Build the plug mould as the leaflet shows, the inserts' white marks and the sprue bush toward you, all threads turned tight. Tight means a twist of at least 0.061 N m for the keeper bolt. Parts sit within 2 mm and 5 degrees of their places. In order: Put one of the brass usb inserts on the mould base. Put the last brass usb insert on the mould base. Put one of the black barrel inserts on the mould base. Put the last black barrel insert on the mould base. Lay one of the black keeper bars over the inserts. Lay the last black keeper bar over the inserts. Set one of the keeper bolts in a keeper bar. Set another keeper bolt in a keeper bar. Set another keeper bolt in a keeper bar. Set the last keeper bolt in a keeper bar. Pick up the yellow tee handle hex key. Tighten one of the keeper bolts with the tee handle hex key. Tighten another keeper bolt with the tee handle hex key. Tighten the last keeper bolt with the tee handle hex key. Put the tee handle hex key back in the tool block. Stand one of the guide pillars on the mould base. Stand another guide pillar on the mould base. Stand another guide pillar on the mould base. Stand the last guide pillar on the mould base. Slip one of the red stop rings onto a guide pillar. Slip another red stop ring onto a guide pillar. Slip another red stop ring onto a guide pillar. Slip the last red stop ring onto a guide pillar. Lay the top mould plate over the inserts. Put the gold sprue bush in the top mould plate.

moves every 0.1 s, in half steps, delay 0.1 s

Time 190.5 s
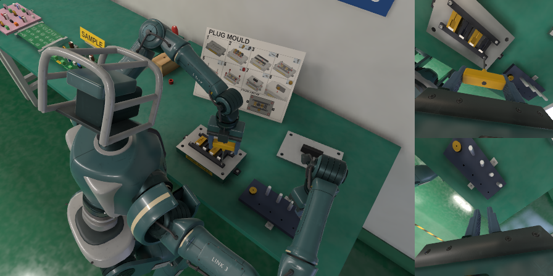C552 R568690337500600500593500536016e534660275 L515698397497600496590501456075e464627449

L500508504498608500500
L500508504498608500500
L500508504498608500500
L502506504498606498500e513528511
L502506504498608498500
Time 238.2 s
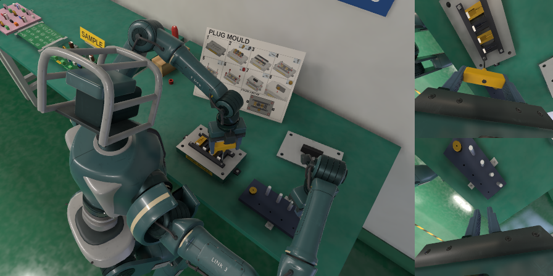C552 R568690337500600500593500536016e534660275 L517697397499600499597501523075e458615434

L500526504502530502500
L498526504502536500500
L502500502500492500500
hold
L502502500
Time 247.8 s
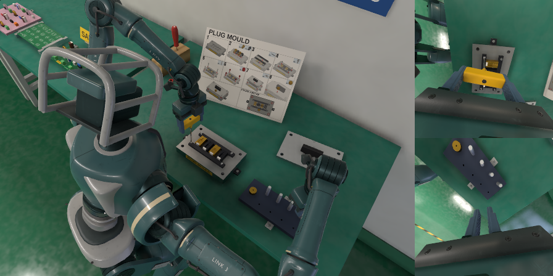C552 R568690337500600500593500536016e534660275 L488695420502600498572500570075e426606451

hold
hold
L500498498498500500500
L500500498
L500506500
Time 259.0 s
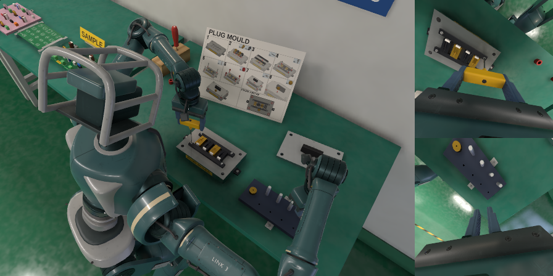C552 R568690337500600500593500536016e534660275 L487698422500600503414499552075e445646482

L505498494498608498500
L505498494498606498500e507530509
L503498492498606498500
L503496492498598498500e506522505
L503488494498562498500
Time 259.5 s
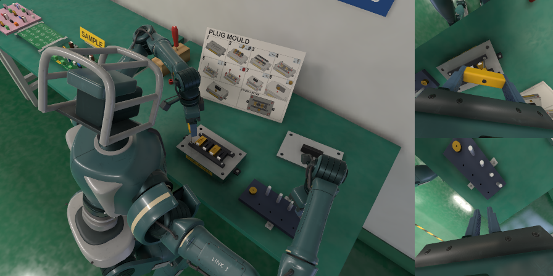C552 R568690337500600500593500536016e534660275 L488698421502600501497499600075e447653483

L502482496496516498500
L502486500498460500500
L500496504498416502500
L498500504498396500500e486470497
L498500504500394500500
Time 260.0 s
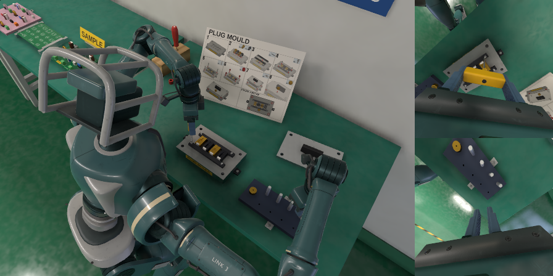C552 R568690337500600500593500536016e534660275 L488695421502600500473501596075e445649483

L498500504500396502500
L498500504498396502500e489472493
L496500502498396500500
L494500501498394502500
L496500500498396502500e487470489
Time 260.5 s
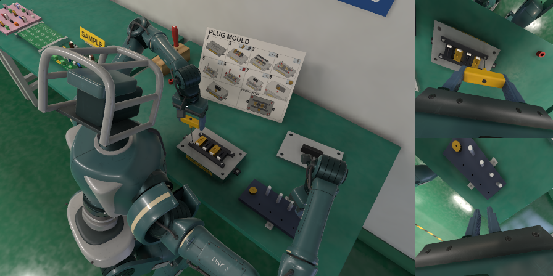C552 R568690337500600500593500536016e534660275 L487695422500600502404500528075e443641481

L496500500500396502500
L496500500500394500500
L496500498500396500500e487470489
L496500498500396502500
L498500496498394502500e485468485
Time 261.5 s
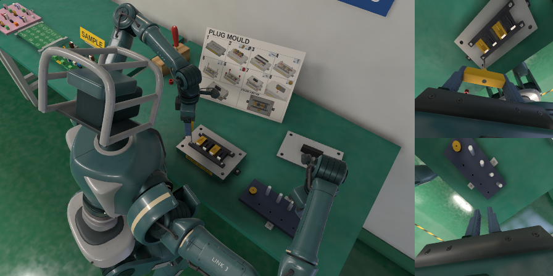C552 R568690337500600500593500536016e534660275 L486695421496600498516499401075e435624472

L502500496500396500500
L502500498500396502500
L504500498500396502500e483462464
L504500498500396500500
L504500498500394500500
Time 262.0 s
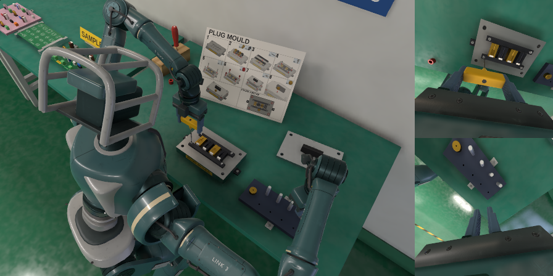C552 R568690337500600500593500536016e534660275 L487695420498600497592500461075e431614463

L502500500500396500500e490478475
L504500502500396500500
L504502502500394502500
L504502502500404502500
L502500502500442500500
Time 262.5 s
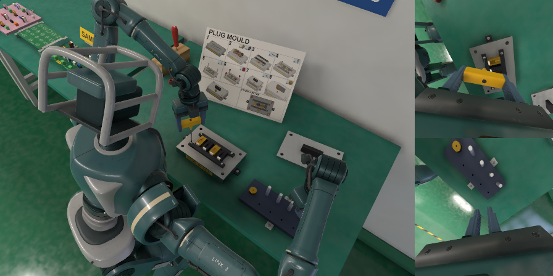C552 R568690337500600500593500536016e534660275 L488696420501600497582501557075e428607453

L500498500500480500500
hold
hold
L500500500
L500502500
L500506500
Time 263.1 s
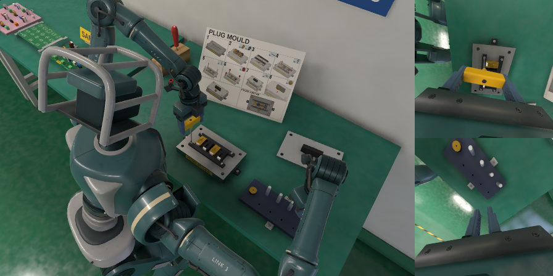C552 R568690337500600500593500536016e534660275 L488696420501600497571501570075e428606451

L500510500
L500510500
hold
L500512502
hold
hold
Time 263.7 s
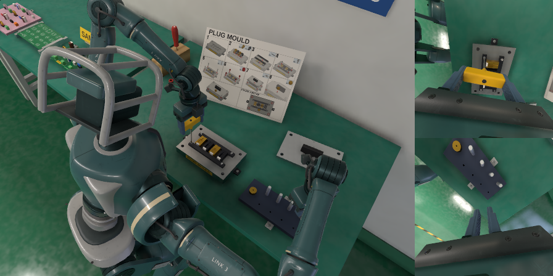C552 R568690337500600500593500536016e534660275 L488696420501600497571501570075e428606451

L500504502
L498498502
L498502502
L500508500
L500508500
L500506500500506500500
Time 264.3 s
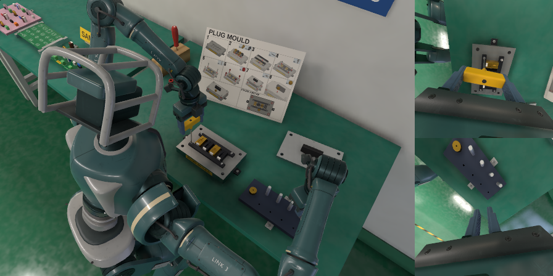C552 R568690337500600500593500536016e534660275 L488697420501600497571501570075e428606451

L498504500500544500500
L496504498500586500500
L496504500500602500500
L496504500500606500500
L496504500500608500500
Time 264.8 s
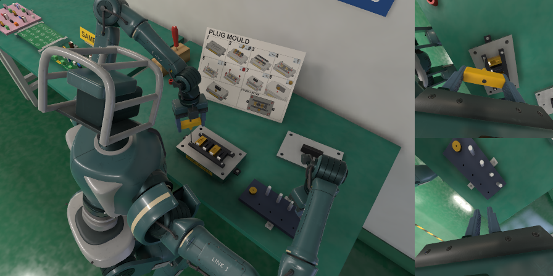C552 R568690337500600500593500536016e534660275 L487697420500600497599500514075e431613462

L496502502500606500500
L496502502498608500500
L498502502498608500500
L498502502500606498500
L500502504500606498500e512532525
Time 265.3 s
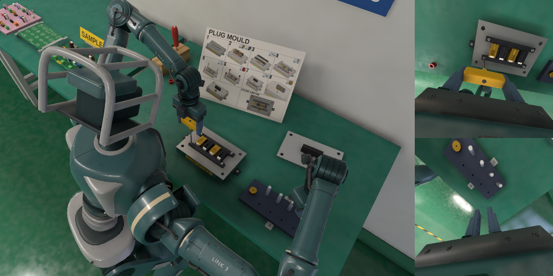C552 R568690337500600500593500536016e534660275 L486697420497600498565500424075e435624472

L500502504498606500500
L502502504498604500500
L502500504498606498500e510532519
L502500502500606498500
L504500502500606498500
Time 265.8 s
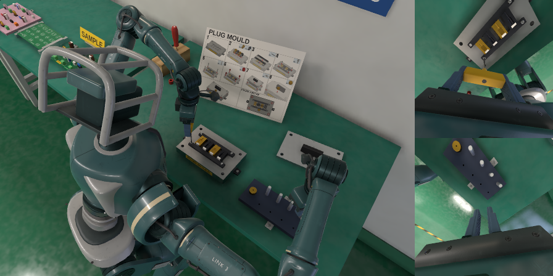C552 R568690337500600500593500536016e534660275 L486697422497600500470499405075e439632477

L504500502498606498500
L506500503498606498500e509530515
L506500501498606498500
L506500499500606498500
L506500499498604498500e507526509
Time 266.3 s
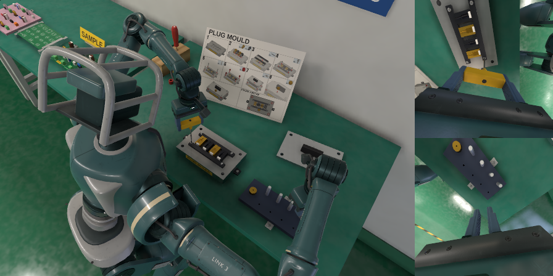C552 R568690337500600500593500536016e534660275 L486698423498600503403499475075e442641481

L506500499498606498500
L506500497498604498500
L506498497498606498500
L505498494500606498500e507526509
L505498494500604496500
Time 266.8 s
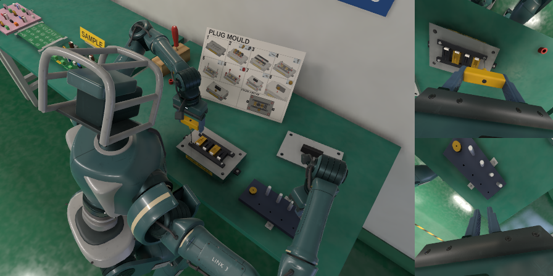C552 R568690337500600500593500536016e534660275 L487698422500600502427499569075e445648483

L505498494498606498500
L505500494498604498500e506522505
L503498494498598498500
L500490496498560498500
L502482498498520498500
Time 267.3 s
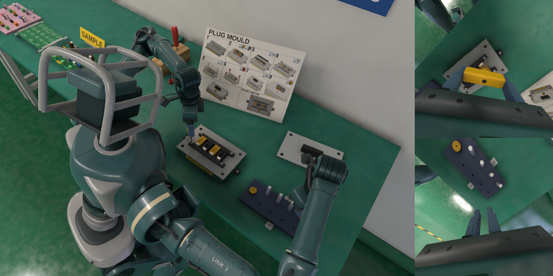C552 R568690337500600500593500536016e534660275 L488697421501600500513500599075e447654483

L500486498
hold
hold
hold
L500500502500454500500
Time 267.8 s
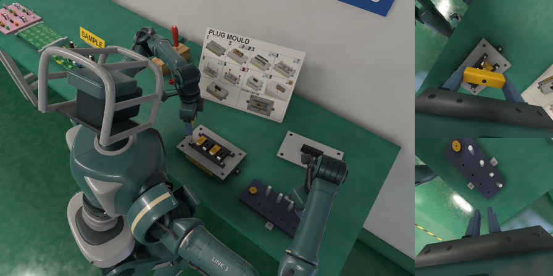C552 R568690337500600500593500536016e534660275 L488695421502600499516501599075e447653483

L500500504500410502500
L500500504498398502500e488470495
L500500504498396500500
L498500504500396500500
L496500502498396502500
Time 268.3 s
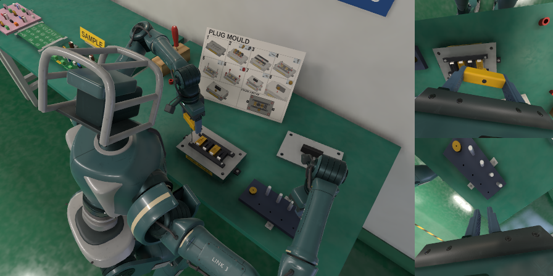C552 R568690337500600500593500536016e534660275 L488695422502600502430500571075e444646482

L496500502498396502500e487470493
L496500502498396502500
L496500500498394500500
L496500500500396500500e487470491
L496500500500394502500
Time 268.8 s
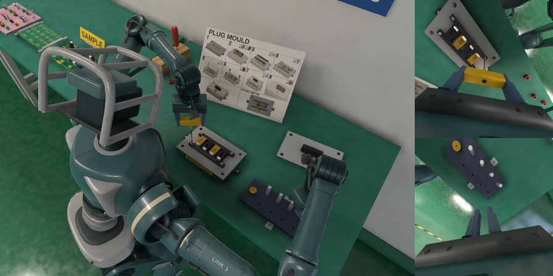C552 R568690337500600500593500536016e534660275 L487695422499600502402500479075e441639480

L496500498498394502500
L496500498498396500500e485468487
L496500498500396500500
L496500496500396502500
L498500496498394502500e486470483
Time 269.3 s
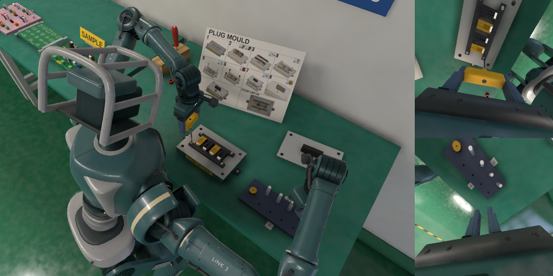C552 R568690337500600500593500536016e534660275 L486695421497600500466499406075e438631476

L500500496498394500500
L500500496500394500500
L500500496500396502500e486466475
L502500496500396502500
L502500496500396500500
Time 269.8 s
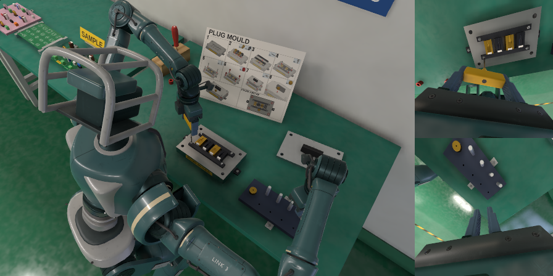C552 R568690337500600500593500536016e534660275 L486695420497600498561500421075e434622470

L502500498500394500500
L504500498500394500500e484462462
L504500498500396500500
L504500500500394500500
L504502502498394500500
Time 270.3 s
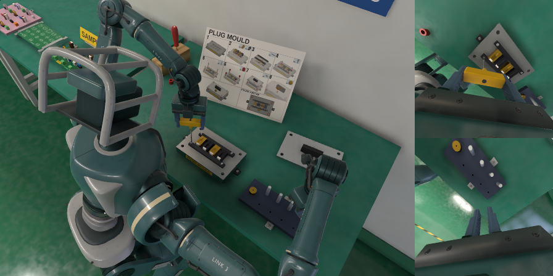C552 R568690337500600500593500536016e534660275 L487696420500600497600500510075e429612460

L504502502498394500500
L504500502500404502500
L502498500500442502500
L502500500500480500500
hold
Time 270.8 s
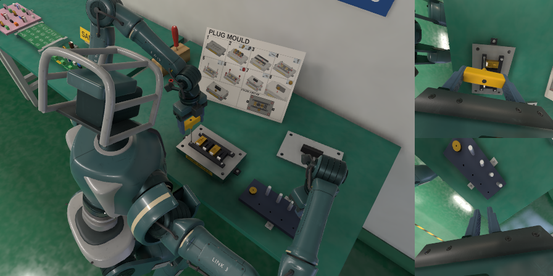C552 R568690337500600500593500536016e534660275 L488696420502600497572501570075e427606451

L500500500500500500500
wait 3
L498500500
L498506500
L500510500
L500510500
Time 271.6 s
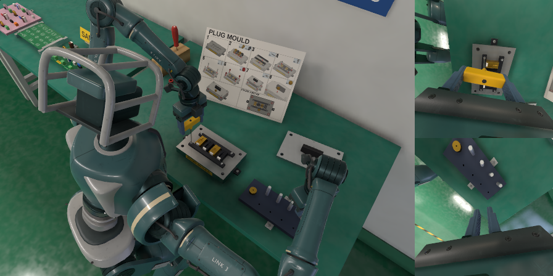C552 R568690337500600500593500536016e534660275 L488697420502600498572500570075e428606451

hold
hold
L498506500500544500500
L496506498500590500500
L496506498500606500500
L496506500498606500500
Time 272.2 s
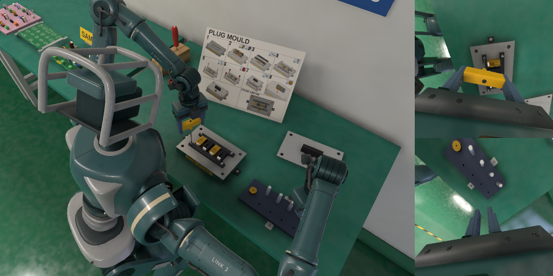C552 R568690337500600500593500536016e534660275 L487697420501600498594500534075e430611458

L496506500498606500500e516536546
L496506500498606500500
L496504500500608500500
L498504502498606500500
L498504502498606500500
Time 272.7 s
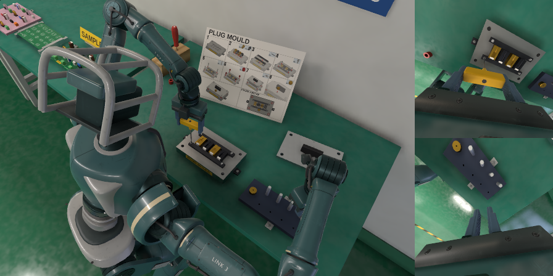C552 R568690337500600500593500536016e534660275 L486697420498600498579501438075e434621469

L498504502498606498500e511534527
L500504502498606498500
L500504502498608500500
L502502504498606500500
L502502502498608500500e510534521
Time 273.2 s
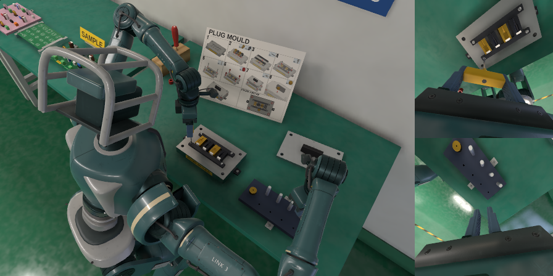C552 R568690337500600500593500536016e534660275 L485697421497600501490500401075e438630476

L504502502498606498500
L504502500498606498500
L506502501498608500500e511530515
L506502501498606500500
L506502499498606498500
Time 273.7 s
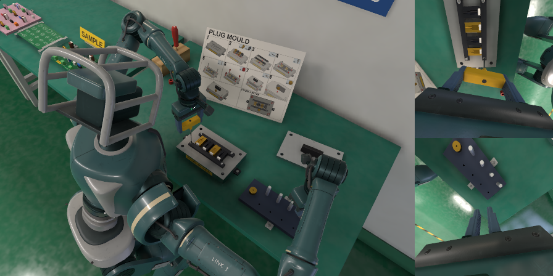C552 R568690337500600500593500536016e534660275 L486698422498600503410499456075e442638479

L506502499496606498500e509530513
L506502497496604498500
L506500497498606498500
L507500495498606498500
L505500494498606498500e507528507
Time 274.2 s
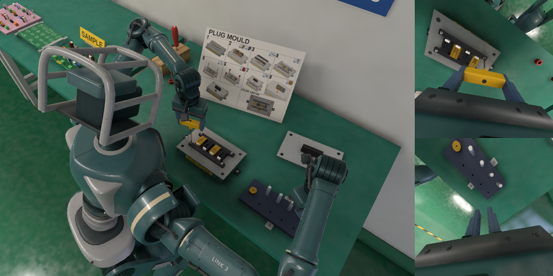C552 R568690337500600500593500536016e534660275 L487698422500600503415499552075e445646482

L505500494498608498500
L505500494498606498500
L503500492498606498500e507528507
L503498492498598498500e506520505
L503490494498562498500
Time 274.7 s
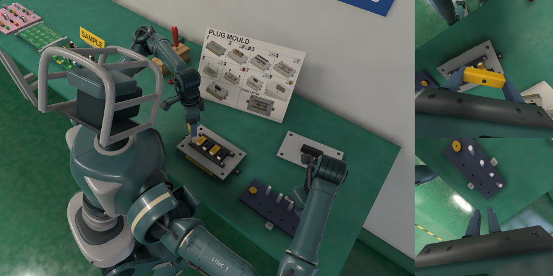C552 R568690337500600500593500536016e534660275 L488698421501600501498499600075e447653483

L502482496498514498500
L502482498496458498500
L500494504498416500500
L499500506498400502500e486472497
L498500504498396502500
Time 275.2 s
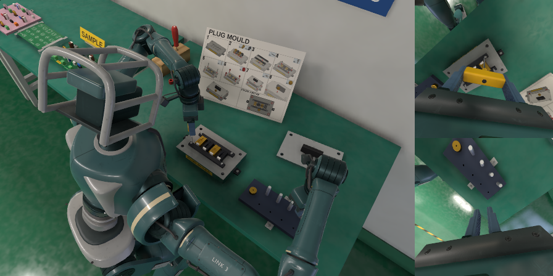C552 R568690337500600500593500536016e534660275 L488696421502600500473500596075e445649483

L498498504498396502500
L498500504500394502500e489470493
L496500502500394502500
L494500499498396500500
L496500502498396500500e487470489
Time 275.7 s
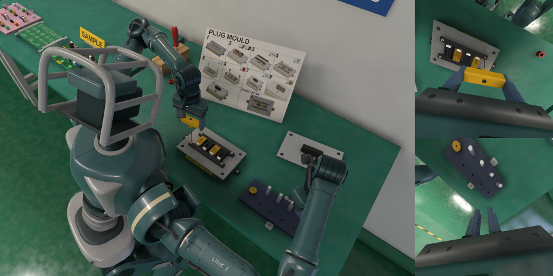C552 R568690337500600500593500536016e534660275 L487695422500600502404499528075e442641481

L496500502500396502500
L496500500500396502500
L496500498498394500500e485470489
L496500498500394500500
L496500496500396502500
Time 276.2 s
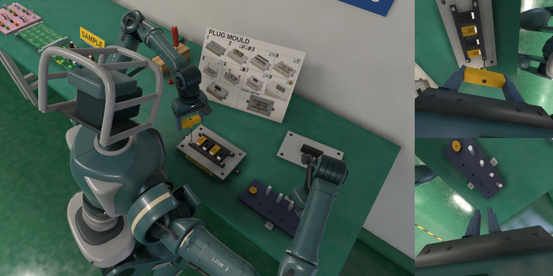C552 R568690337500600500593500536016e534660275 L486695422498600501425499434075e439633477

L498500496498396500500e485470485
L498500498500396500500
L498500496500394502500
L500500496500396500500e484466476
L500500496500394500500
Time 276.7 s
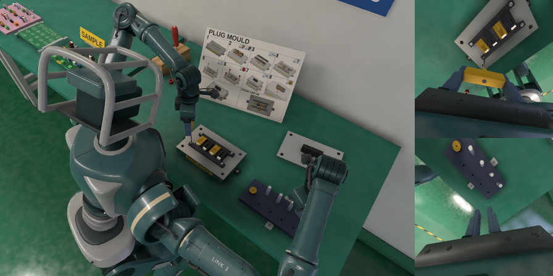C552 R568690337500600500593500536016e534660275 L486696421497600499515499401075e435624472

L500500496498394500500
L502500498498394502500e485464468
L504500498500394502500
L504500498500396500500
L504500498500396500500
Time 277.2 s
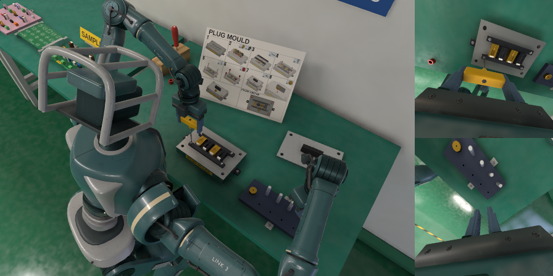C552 R568690337500600500593500536016e534660275 L487696420499600497592500461075e431614464

L504500500500396500500e491478471
L504500500500396500500
L504500502500394502500
L504500502500402502500
L502500500500440500500
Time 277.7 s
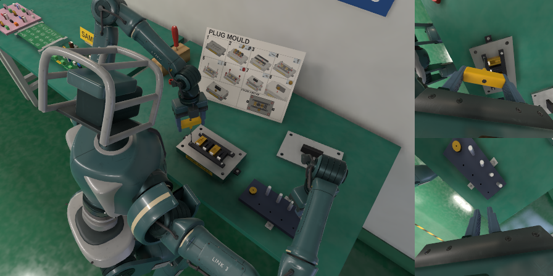C552 R568690337500600500593500536016e534660275 L488696420501600497583501556075e428607453

hold
L500500500500498500500
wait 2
L500498500500500500500
L500500500
L500506500
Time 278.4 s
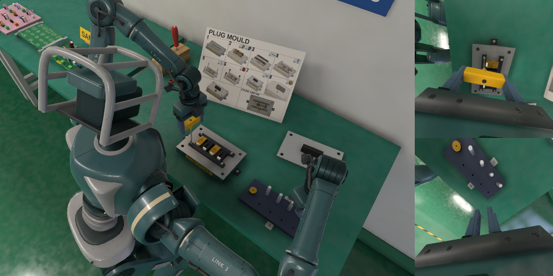C552 R568690337500600500593500536016e534660275 L488696420501600498572501570075e428606451

L498512500
L500508500
L500504500
hold
hold
L498504500498544500500
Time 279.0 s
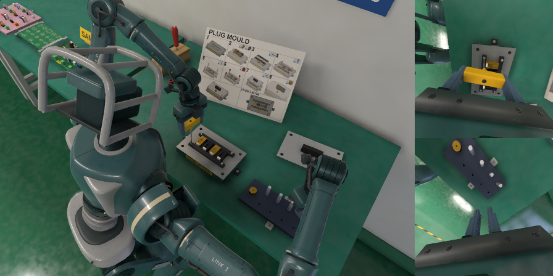C552 R568690337500600500593500536016e534660275 L488697420501600498572500570075e428606451

L496506498498590500500
L496506498500604500500
L496506498500608500500
L496506500498608500500
L496506500498606500500
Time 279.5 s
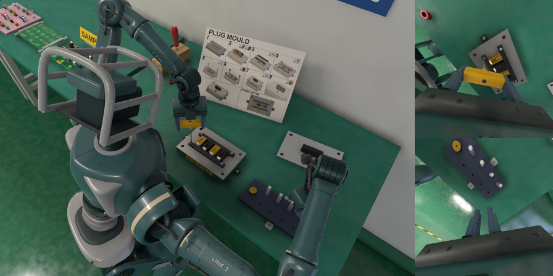C552 R568690337500600500593500536016e534660275 L487697420499600498600501494075e432615464

L496506502498606500500
L498504502498606500500
L498504502498608500500
L498504502498606498500e511534527
L500504502498606498500
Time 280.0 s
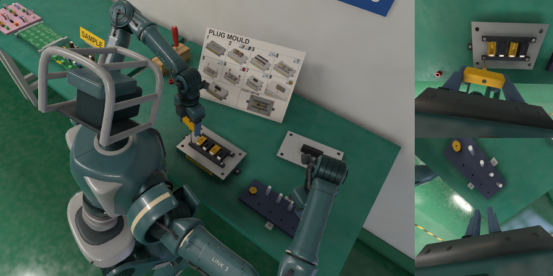C552 R568690337500600500593500536016e534660275 L486698421497600499548501412075e436625473

L502504502498606500500
L502504502498606500500e512536521
L502504502496606498500
L504502502496606498500
L506502501498606498500e510530517
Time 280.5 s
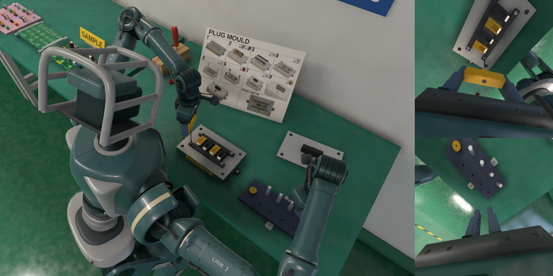C552 R568690337500600500593500536016e534660275 L486698422497600502452500412075e440634478

L506502501498606498500
L506502499498606498500
L506502499498606498500e509532513
L506502499498608498500
L506502497498608498500e507530511
